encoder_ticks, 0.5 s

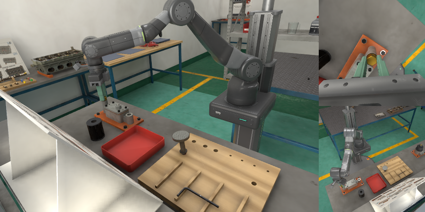R joints 33 57 41 0 82 19, 595 -432 89, 0 1 -100, -79 -61 0, 23. Torso joints 441. Base. Camera 1056 330 465, -65 -60 -46, -65 76 -7
2429,2699,2514,2051,2982,2262,23,441,0,0,2048

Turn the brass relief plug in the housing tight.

2428,2698,2518,2050,2978,3015,14,441,0,0,2048
